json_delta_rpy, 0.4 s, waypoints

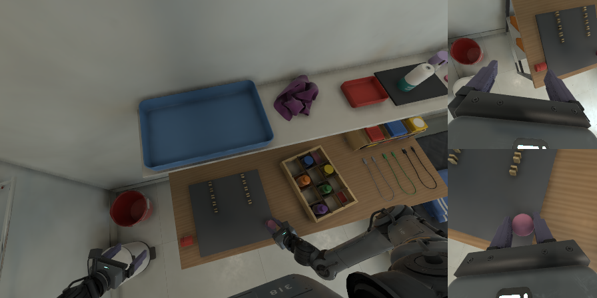R 131 -233 63, 56 21 -80, 35 -94 0, 42. L 213 335 281, 38 -32 -87, -48 -87 12, 94. Base. Head -17 69. Camera 213 -16 1036, 35 -11 -93, -29 -96 0

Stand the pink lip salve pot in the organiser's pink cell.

{"right": {"position": {"x": 0.6, "y": -4.5, "z": 28.0}, "rotation": {"roll": -0.2, "pitch": 0.1, "yaw": 0.0}, "grip": 0.37}, "left": {"position": {"x": 0.4, "y": 0.2, "z": -0.3}}, "base": {"forward": -0.1, "left": -0.3, "turn_left": 0.0}, "head": {"pan": 0.1, "tilt": 0.0}}
